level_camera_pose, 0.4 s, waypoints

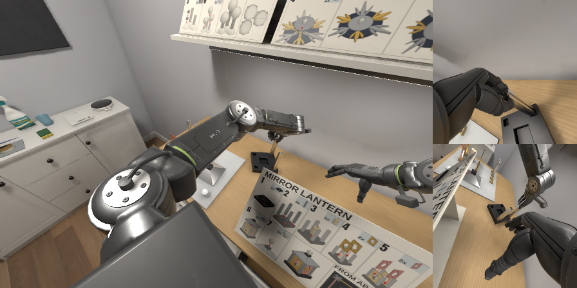R 411 424 242, 0 100 0, -45 0 89, 81, tips 13 -10 103, 18 89 104, 3 90 105, -11 90 102, -24 88 86. L 317 512 567, 4 100 5, 11 4 -99, 9, tips 13 -29 104, 18 -54 106, 4 -49 105, -10 -45 102, -23 -47 91. Base. Head 52 44. Camera 666, 0 69 72, 100 0 0
R603606310500600500455500589081t500500500i500500500m500500500r500500500l500500500 L579628392504600505511504401009t500500500i500500500m500500500r500500500l500500500 B500500500 E500500

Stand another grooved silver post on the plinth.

R603606310500600500456500590081 L579628392503600504511504401000t502491497i499510497r500499500l500499500
